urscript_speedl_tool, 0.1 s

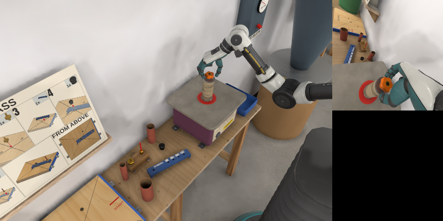R 187 762 972, 0 100 0, -100 0 -2, 47, tips 15 16 124, 23 78 126, 6 78 125, -10 40 63, -22 39 58. Base. Camera 1099, -2 72 70, 100 2 0

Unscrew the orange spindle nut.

speedl(in_tool([0.001, 0.000, -0.003, 0.01, -0.04, 2.07]), a=5)
rq_move(131)
set_thumb([0.000, 0.000, 0.000])
set_index([0.000, 0.000, 0.000])
set_middle([0.000, 0.000, 0.000])
set_ring([0.000, 0.000, 0.000])
set_little([0.000, 0.000, 0.000])
set_base([0.000, 0.000, 0.00])
